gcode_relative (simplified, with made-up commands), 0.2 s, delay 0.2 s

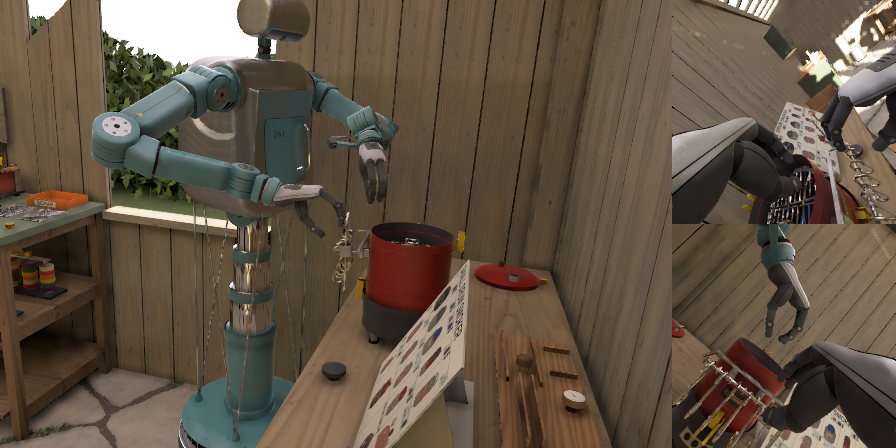R 427 -267 1061, 57 23 -79, 75 23 62, 39, tips 15 20 125, 21 74 125, 4 74 125. L 491 -188 1126, 23 -22 -95, -63 71 -31, 21, tips 15 -29 125, 21 -64 125, 4 -65 125. Base. Camera 1004 -1293 1401, -46 84 -27, 87 49 6

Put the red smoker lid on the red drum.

T1 G91 G1 X0.0 Y0.0 Z0.0 A0.0 B0.0 C0.0 S39.2
T2 G91 G1 X23.1 Y46.0 Z-3.6 A3.9 B-4.1 C4.4 S20.5
